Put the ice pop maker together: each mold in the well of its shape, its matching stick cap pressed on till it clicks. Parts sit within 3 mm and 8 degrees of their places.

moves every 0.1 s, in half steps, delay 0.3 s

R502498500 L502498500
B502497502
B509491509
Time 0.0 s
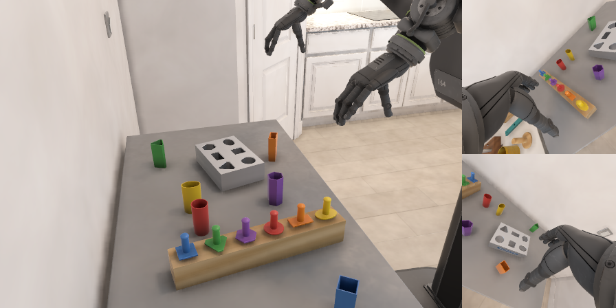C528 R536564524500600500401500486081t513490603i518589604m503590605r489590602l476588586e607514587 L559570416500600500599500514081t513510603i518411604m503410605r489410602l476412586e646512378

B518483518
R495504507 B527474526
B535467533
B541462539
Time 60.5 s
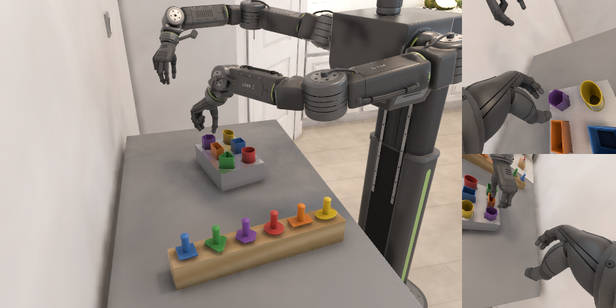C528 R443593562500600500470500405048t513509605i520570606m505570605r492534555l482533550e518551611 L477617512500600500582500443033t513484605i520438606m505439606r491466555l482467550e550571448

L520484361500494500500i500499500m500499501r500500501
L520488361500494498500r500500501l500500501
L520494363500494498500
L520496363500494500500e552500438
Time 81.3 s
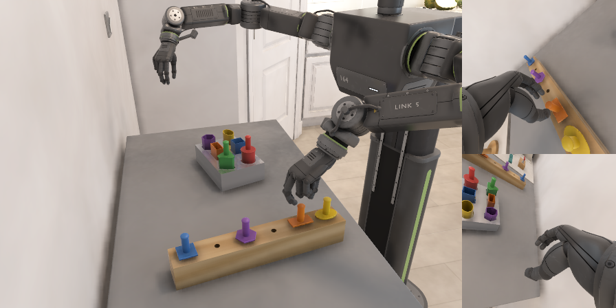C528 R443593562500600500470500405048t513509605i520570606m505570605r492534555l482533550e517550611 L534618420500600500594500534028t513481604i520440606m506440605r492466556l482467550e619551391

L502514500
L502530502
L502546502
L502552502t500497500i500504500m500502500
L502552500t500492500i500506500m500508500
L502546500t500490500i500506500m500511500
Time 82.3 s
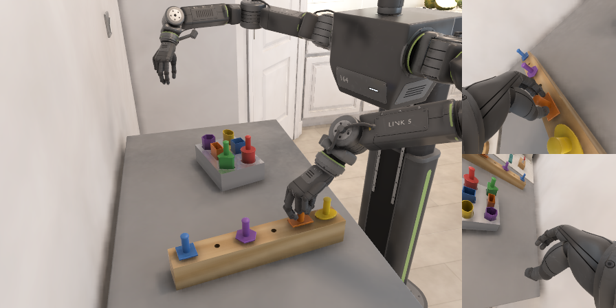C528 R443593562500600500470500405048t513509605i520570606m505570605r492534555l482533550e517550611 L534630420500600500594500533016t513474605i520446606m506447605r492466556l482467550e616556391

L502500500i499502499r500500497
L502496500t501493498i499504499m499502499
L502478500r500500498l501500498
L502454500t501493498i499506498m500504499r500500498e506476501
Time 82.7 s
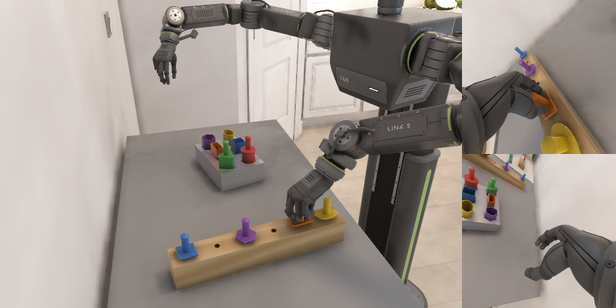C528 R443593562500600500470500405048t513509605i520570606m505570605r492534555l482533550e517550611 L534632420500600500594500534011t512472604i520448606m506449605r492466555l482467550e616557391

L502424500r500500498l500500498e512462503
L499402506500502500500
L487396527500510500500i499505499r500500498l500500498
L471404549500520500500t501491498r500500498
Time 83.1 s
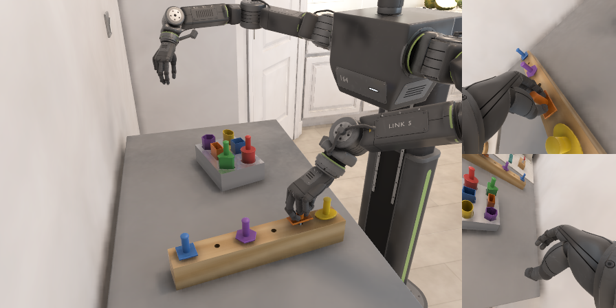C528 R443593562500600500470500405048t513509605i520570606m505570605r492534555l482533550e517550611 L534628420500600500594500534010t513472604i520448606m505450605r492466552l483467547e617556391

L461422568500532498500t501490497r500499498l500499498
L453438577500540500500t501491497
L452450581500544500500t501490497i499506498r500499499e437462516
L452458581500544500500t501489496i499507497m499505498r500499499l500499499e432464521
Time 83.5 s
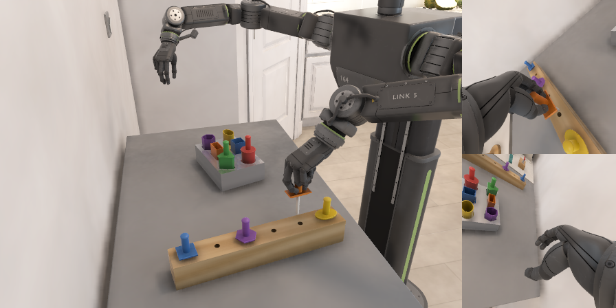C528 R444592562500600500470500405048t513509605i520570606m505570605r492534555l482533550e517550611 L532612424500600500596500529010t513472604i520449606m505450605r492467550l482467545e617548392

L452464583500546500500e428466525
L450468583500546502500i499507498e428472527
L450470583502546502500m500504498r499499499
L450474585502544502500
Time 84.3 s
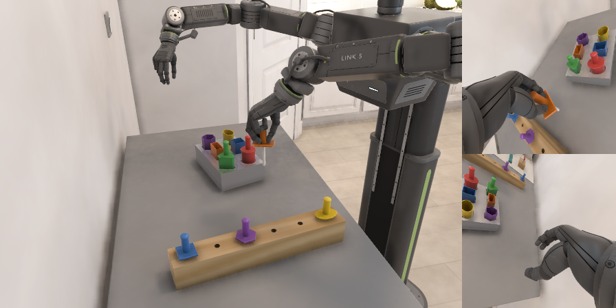C528 R443593562500600500470500405048t513509605i520570606m505570605r492534555l482533550e517550611 L514597453500600500597500476009t512471604i520449606m505450605r491464547l482465543e594537400

L448492588502544500500e421516552
L448494588502544502500
L448500588502544502500
L448506586500544502500
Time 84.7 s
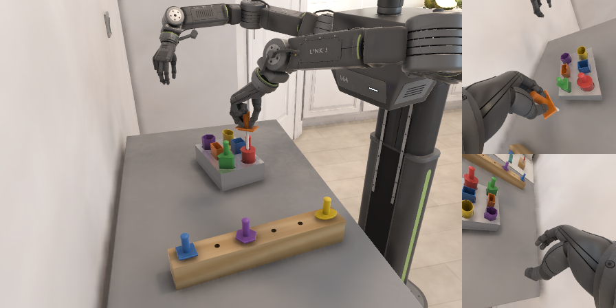C528 R443593562500600500470500405048t513509605i520570606m505570605r492534555l482533550e518550611 L505594468500600499587499451009t512471604i520449606m505450605r491464547l482465543e581536408

L450514585500544502500
L450524583500544502500e427556578
L454542579500544502500e436560581
L457556573500540502500e442564584
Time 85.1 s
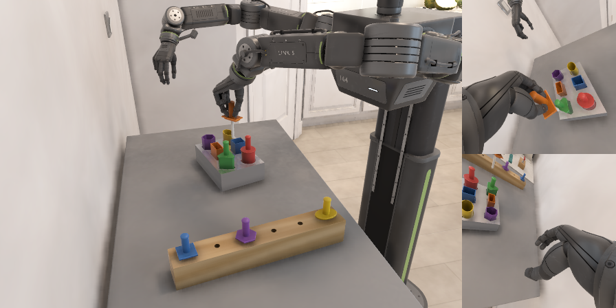C528 R443593562500600500470500405048t513509605i520570606m505570605r492534555l482533550e518550611 L495594484501600500571499429009t512471604i520449606m505450605r491464547l482465543e567542418

L469564553500528502500e457562569
L483558532500516502500e474550545
L495540513e486532523
Le497514508
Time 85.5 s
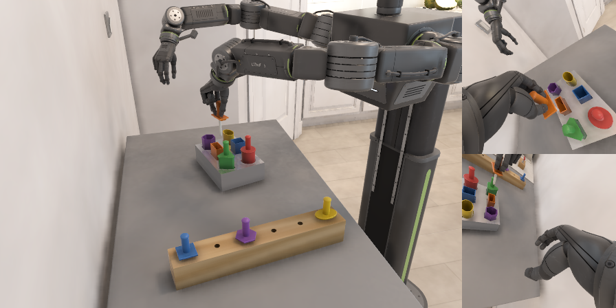C528 R443593562500600500470500405048t513509605i520570606m505570605r492534555l482533550e518550611 L487600499500600500549500413009t512471604i520449606m505450605r491464547l482465543e555552433

Lt500494498i499506498m500502499
hold
hold
Lt501493498i499505498
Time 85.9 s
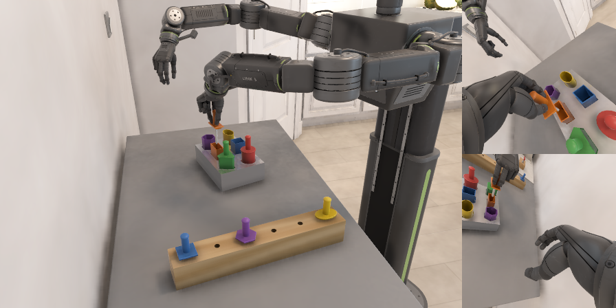C528 R443593562500600500470500405048t513509605i520570606m505570605r492534555l482533550e518550611 L484608503500600500543500410009t512471604i520449606m505450605r491464547l482465543e552558438

hold
hold
L502522498504498498500
L502546496506496497500
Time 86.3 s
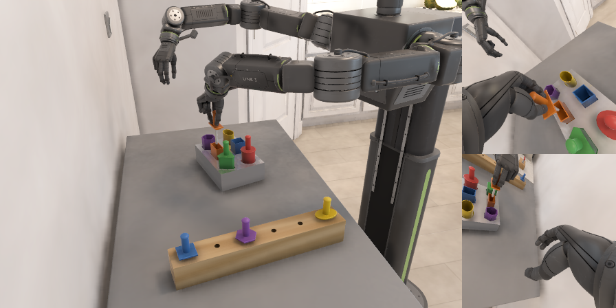C528 R443593562500600500470500405048t513509605i520570606m505570605r492534555l482533550e518550611 L484608503500600500543500410009t511472604i520449605m505450605r491464547l482465543e552558438

L502570496508496497500
L502580496e499550508
L502570498502498500500
L504554500
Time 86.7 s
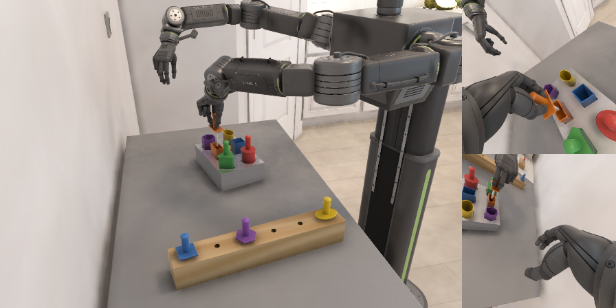C528 R443593562500600500470500405048t513509605i520570606m505570605r492534555l482533550e518550611 L484611503501600501544501410009t511472604i520449605m505450605r491464547l482465543e552560438

L504540500
L504532500
L504528498t502492498
Lt502491498m500504499
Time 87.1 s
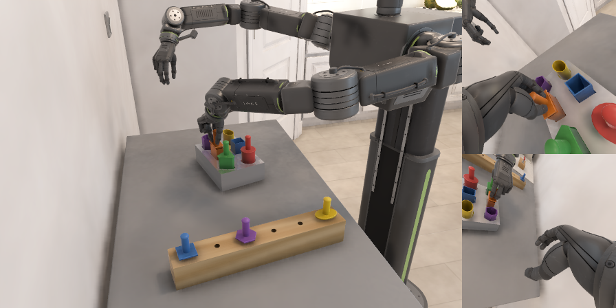C528 R443593562500600500470500405048t513509605i520570606m505570605r492534555l482533550e518550611 L484624503502600504545502411009t511472604i520449605m505450605r491464547l482465543e553568439

Lt502490497i499507498m500505498
hold
hold
L502512500t501492498i499505499m500504499
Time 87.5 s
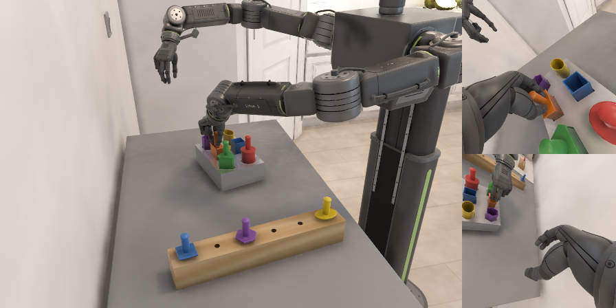C528 R444592562500600500470500405048t513509605i520570606m505570605r492534555l482533550e517550611 L484625503501600503545503411009t512471603i520448605m505449605r491464547l482465543e552569440

L502498500t500497500i499502500m500501500
L502496500t500501500i500499500m500499500
Lt500501500i500498500m500498500
L506496499t500502500i500498500m500498500
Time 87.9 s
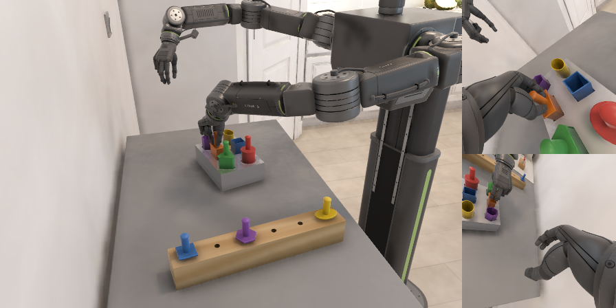C528 R444593562500600500470500405048t513509605i520570606m505570605r492534555l482533550e517550611 L484625503501600503545502411009t512471603i521449605m505450605r491464547l482465543e552569440

L506492499t500503500i500497500m500497500
L506474499t500507500i500494500m500493500r500501501l500500501
L504452498t500503500i500498500m500497500r500502503l501502502
L504424496t500505501i500496500m500495501r500501505l501502504e499454494
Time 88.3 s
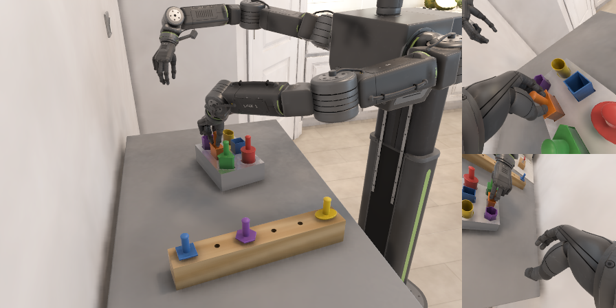C528 R443593562500600500470500405048t513509605i520570606m505570605r492534555l482533550e517550611 L484625503502600503545502411013t512473604i520446605m505448605r491464547l482465543e553569439

L507408487t501504501l500501503
L512410459500498500500m500497500r500500502l500500502
L520428424r500500502l500500501
L527454393500496500500l500500501
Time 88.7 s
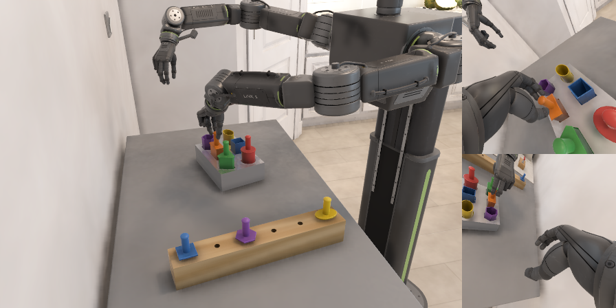C528 R443593562500600500470500405048t513509605i520570606m505570605r492534555l482533550e518550611 L484616502501600503545502411024t512479604i521442605m505442605r491466551l482467546e553565438

L532474376500496500500i499500500r500500502l500500501e551490423
L533490370498494500500r500500502l501500501e557494424
L533498368498494500500l501500501e554498432
L533506370498494500500l501500501
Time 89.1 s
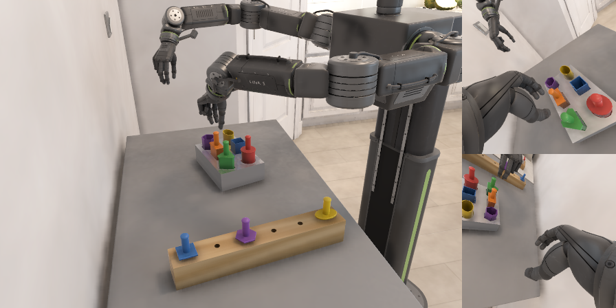C528 R443593562500600500470500405048t513509605i520570606m505570605r492534555l482533550e518550611 L486604489501600503547503412028t513481605i520440605m505440605r491466553l481467548e557558429

L533510370498494498500r500500501l500500501
L533514370498494498500l500500501
L533516370498494500500e552514455
L531518370e547512463
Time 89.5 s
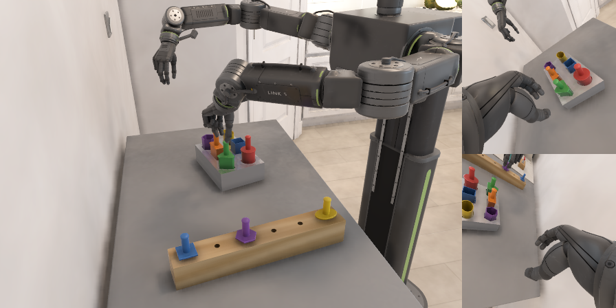C528 R443593562500600500470500405048t513509605i520570606m505570605r492534555l482533550e518550611 L491604466500600503550502413028t513481605i520440605m505440605r491466555l482467549e567557415

L531524370498494500500
L531526372
L532530374496494500500
L532536376496494500500
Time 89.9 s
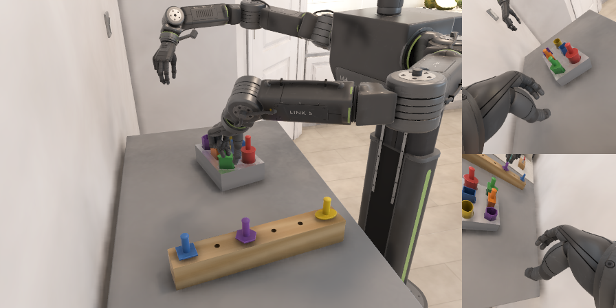C528 R443593562500600500470500405048t513509605i520570606m505570605r492534555l482533550e518550611 L496607443500600502553502415028t513481605i520440605m505440605r491466556l482467550e577560406

L530538382e521520490
L526540403498496500500e510518495
L519534428e498514500
L512524461
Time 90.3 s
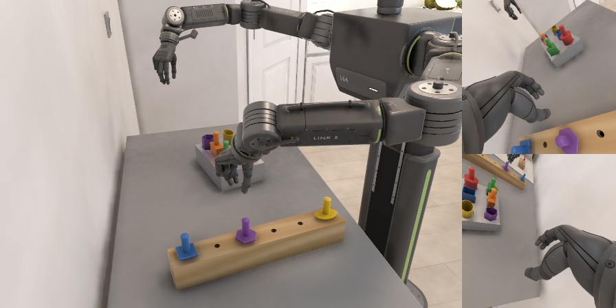C528 R443593562500600500470500405048t513509605i520570606m505570605r492534555l482533550e518550611 L500613421500600501556501417028t513481605i520440605m505440605r491466556l482467550e585564401

hold
hold
hold
hold
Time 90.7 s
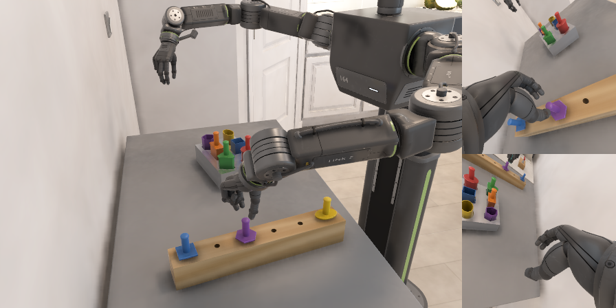C528 R443593562500600500470500405048t513509605i520570606m505570605r492534555l482533550e518550611 L503618409500600500557500418028t513481605i520440605m505440605r491466556l482467550e587566401

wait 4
L502498502
hold
hold
hold
L502516500
L502532500
L504546500
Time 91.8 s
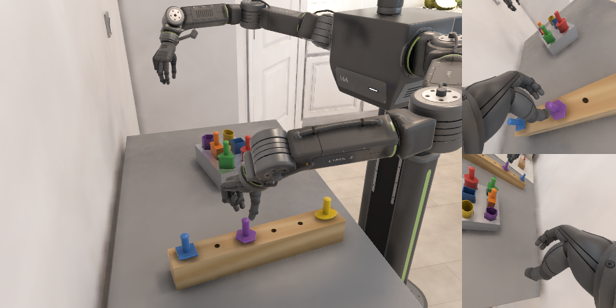C528 R443593562500600500470500405048t513509605i520570606m505570605r492534555l482533550e518550611 L503618409500600500557500418028t513481605i520440605m505440605r491466556l482467550e587566400

L504552500t500497500i500503500m500502500
L504552500500500500500t500491500i500508500m500508500
L504546500t500495500i500505500m500504500
L502530500t500494498i500503499m500502499r500500499
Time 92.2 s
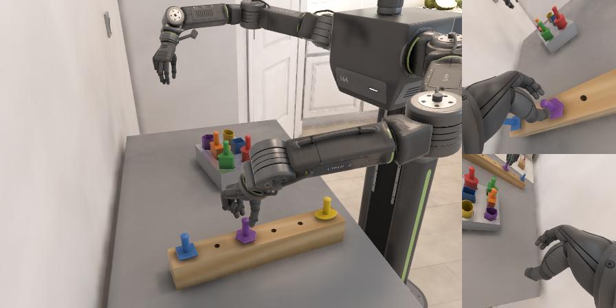C528 R443593562500600500470500405048t513509605i520570606m505570605r492534555l482533550e518550611 L503624409500600500557500418028t513481605i520440605m505440605r491466556l482467550e586569401

Lt500498500i500502500m500502500r501500500
Lt500497500i500504500m500504500
L504500502
Lt500499500i500501500r499500500
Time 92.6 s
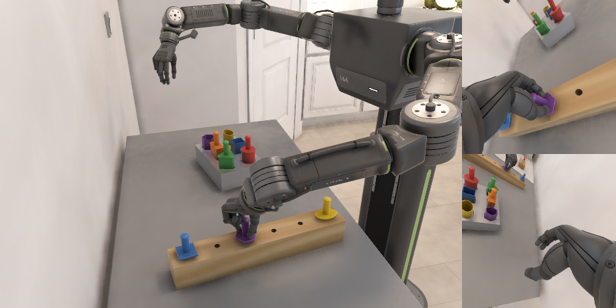C528 R443593562500600500470500405048t513509605i520570606m505570605r492534555l482533550e518550611 L503631409500600500557500418015t513474604i520447605m505445605r491466555l482467550e585573402

L504496500t500496499i500501500
L504478500t501491498i499503499m500502499r500500498l500500498
L502452500t501489496i499505498m500504498l501500498
L502420502i499506498r500500497e503458492
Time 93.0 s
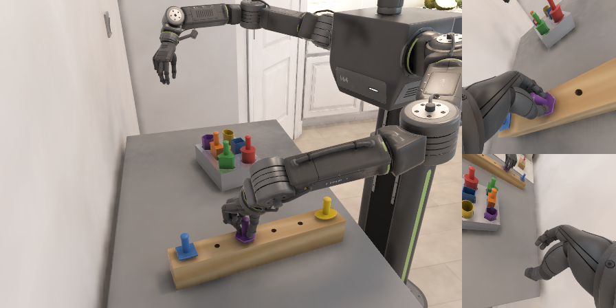C528 R443593562500600500470500405048t513509605i520570606m505570605r492534555l482533550e518550611 L503632409500600500557500418012t513473605i520448605m505448605r492466555l482467550e585573402

L501398508t501490497i499507498m500506498l501500498e503448492
L495396535500496500500r500500498e503450494
L486406566500492500500r500500498l500500498e500456498
L477422595502486500500r500500498l500500498e490458503
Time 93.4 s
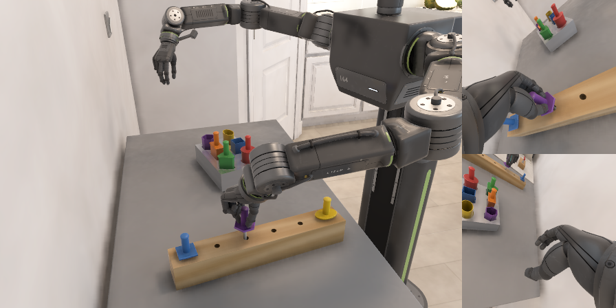C528 R443593562500600500470500405048t513509605i520570606m505570605r492534555l482533550e518550611 L503623409500600500557500418010t513471604i520449605m505448605r492466553l483467548e586570401

Re495500494 L473436611502482500500e483460508
L472446621502480500500t500489496m500504498r500500498l500500498
L472454623500478500500
L472460625500478500500
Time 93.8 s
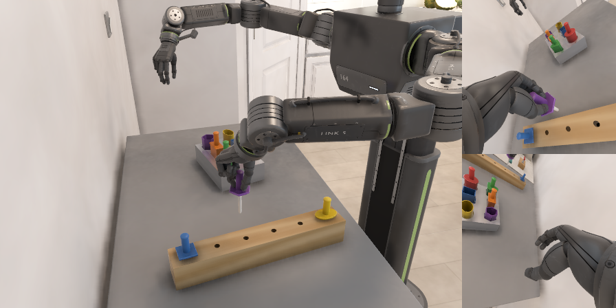C528 R443593562500600500470500405048t513509605i520570606m505570605r492534555l482533550e518549611 L500607421500600500562500421010t513471604i520449605m505449605r492466551l482467545e586561400

L470466626502478502500r500499498l500499499e455462533
L471470628502478502500e448458541
L471472628502478502500e443456550
L471476630502478500500e440458558
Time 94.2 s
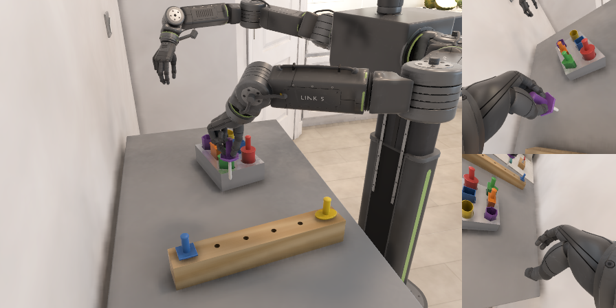C528 R443593562500600500470500405048t513509605i520570606m505570605r492534555l482533550e518550611 L495599443501600499571499430009t513471604i520449605m505449605r492466549l482467544e582554403

L471482630502478500500t501489497r499499499l500499500e436464567
L471486630500478500500e435464577
L471490630500478502500e436468585
L471496630500478502500e437472595
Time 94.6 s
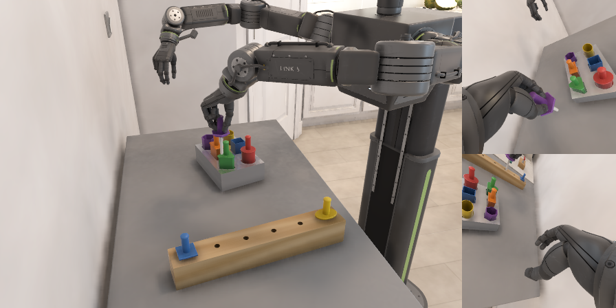C528 R443593562500600500470500405048t513509605i520570606m505570605r492534555l482533550e518550611 L489595466501600500580499440009t513471604i520449605m505449605r492465547l482466543e572546411

L471502630502478502500e438480603
L471512630500478502500
L471522628500480502500e442524606
L472542619500480502500e446562600
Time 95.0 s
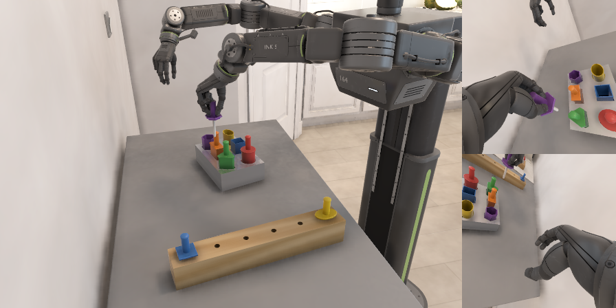C528 R443593562500600500470500405048t513509605i520570606m505570605r492534555l482533550e518550611 L484594489501600500587499451009t513471604i520449605m505449605r491465547l482465543e562540426

L474556605502482502500e453590589
L484564576e467590568
L492560545502492502500e480574544
L500542518e490552521
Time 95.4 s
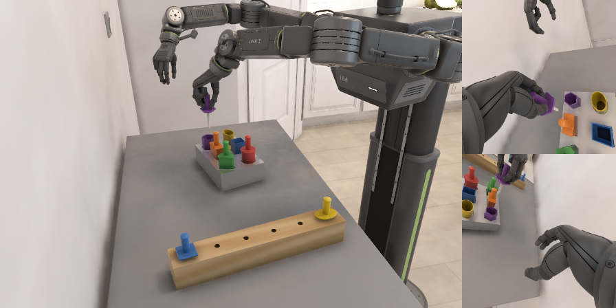C528 R443593562500600500470500405048t513509605i520570606m505570605r492534555l482533550e518550611 L478598511500600499593499462009t513471604i520449605m505449605r491465547l482465543e552542445

Le495524511
L504504500500500500500
hold
hold
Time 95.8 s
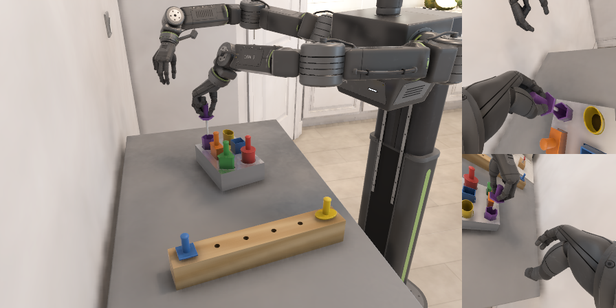C528 R443593562500600500470500405048t513509605i520570606m505570605r492534555l482533550e518550611 L476608519500600500594500467009t513471604i520449605m505449605r491465547l482465543e548555453

hold
hold
hold
hold
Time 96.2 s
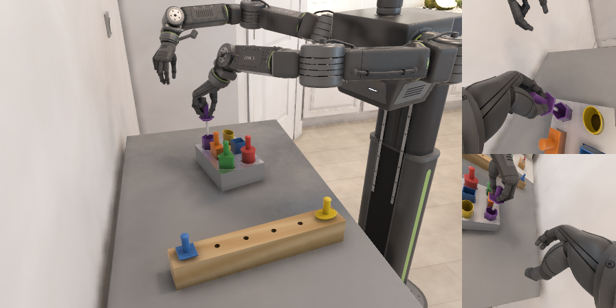C528 R443593562500600500470500405048t513509605i520570606m505570605r492534555l482533550e518550611 L476608519500600500594500466009t513471604i520449605m505449605r491465547l482465543e548556454

L504498498
hold
L504498498
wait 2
L506520497502500502500e500528496
L506544497504502502500e501558494
L506570495506502501500e503582494
L504580496e506590501
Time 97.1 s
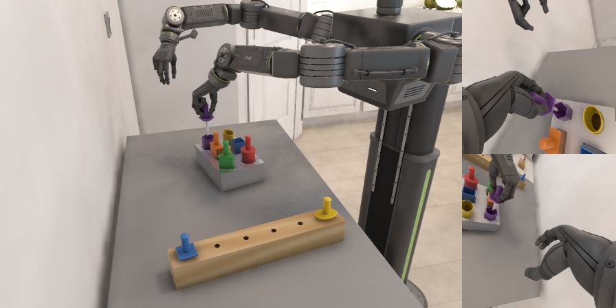C528 R443593562500600500470500405048t513509605i520570606m505570605r492534555l482533550e518550611 L477608519500600500594500466009t513471604i520449605m505449605r491465547l482465543e548556453

L504572498e509582507
L504554500t502489496r500499500e505556512
L504540500e505536510
L504532500
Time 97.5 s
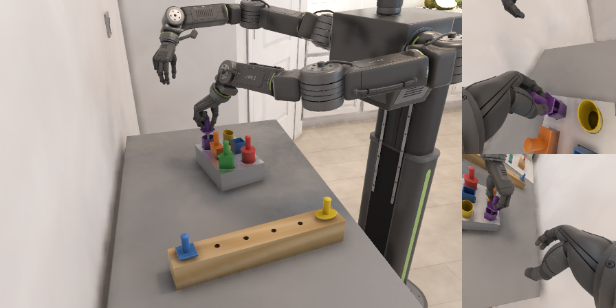C528 R443593562500600500470500405048t513509605i520570606m505570605r492534555l482533550e518550611 L477620519500600503594501466009t513471604i520449605m505449605r491465547l482465543e548567452

L504528498
hold
hold
hold
